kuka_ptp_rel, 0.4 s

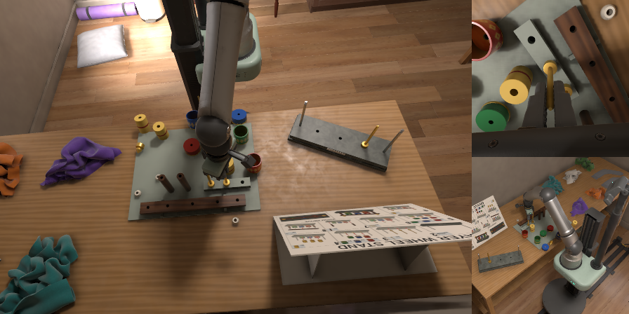R joints 83 36 -18 101 15 45 -81, -18 -521 116, 0 0 -100, -46 -89 0, 7. Torso joints 510. Base. Camera 44 -856 833, -3 47 -88, 100 -6 -6

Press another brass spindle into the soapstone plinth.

PTP_REL {A1 -0.54, A2 -1.66, A3 -0.50, A4 -0.15, A5 -0.67, A6 1.76, A7 0.62}
GRIP(0.1)
